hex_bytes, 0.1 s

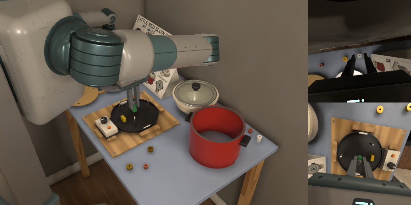R -107 878 1039, 0 100 -1, -82 0 -58, 19. L -269 900 1491, -8 99 11, 82 0 58, 33. Base. Camera 961, -1 64 77, 100 2 0

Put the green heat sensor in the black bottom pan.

7F580681B800800800FF3800800800800800800BD3800800800
